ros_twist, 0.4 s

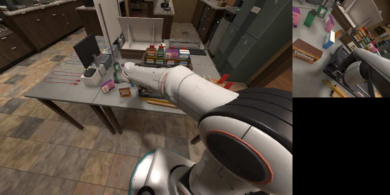R 459 404 49, 6 -22 -97, 96 28 -1, 0, tips 21 56 176, 34 75 178, 9 77 178, -15 61 79, -31 60 73. Base. Camera 10 189 581, 58 26 -77, 41 -91 0

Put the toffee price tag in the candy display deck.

twist: {linear: {x: 0.000, y: 0.003, z: -0.018}, angular: {x: 0.04, y: -0.10, z: -0.02}}
gripper: {position: 0.000}
thumb: {thumb_x: 0.000, thumb_y: 0.000, thumb_z: 0.000}
index: {index_x: 0.000, index_y: 0.000, index_z: 0.000}
middle: {middle_x: 0.000, middle_y: 0.000, middle_z: 0.000}
ring: {ring_x: 0.000, ring_y: 0.000, ring_z: 0.000}
little: {little_x: 0.000, little_y: 0.000, little_z: 0.000}
cmd_vel: {linear: {x: 0.000, y: 0.000}, angular: {z: 0.000}}
